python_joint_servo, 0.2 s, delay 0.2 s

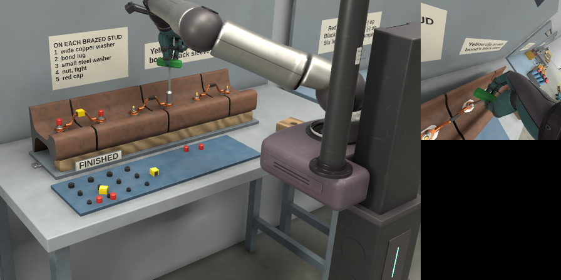R joints -49 69 -81 67 40 64 50, 683 58 1042, 0 -1 -100, 51 -86 1, 14, tips 14 33 123, 23 61 125, 7 62 125, -10 43 56, -22 42 51. Torso joints 706. Base. Camera -711 1003 1539, 71 -57 -41, -61 -79 4
arm.servo_j([-0.854, 1.202, -1.411, 1.168, 0.690, 1.116, 0.865])
arm.gripper.move(0.014)
arm.move_thumb(0.014, 0.033, 0.123)
arm.move_index(0.023, 0.061, 0.125)
arm.move_middle(0.007, 0.062, 0.125)
arm.move_ring(-0.010, 0.043, 0.056)
arm.move_little(-0.022, 0.042, 0.051)
torso.move(0.706)
base.move(0.000, 0.000, 0.000)

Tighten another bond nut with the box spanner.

arm.servo_j([-0.820, 0.922, -1.148, 1.398, 0.795, 0.703, 0.066])
arm.gripper.move(0.000)
arm.move_thumb(0.018, 0.063, 0.110)
arm.move_index(0.021, 0.045, 0.119)
arm.move_middle(0.006, 0.048, 0.119)
arm.move_little(-0.021, 0.042, 0.051)
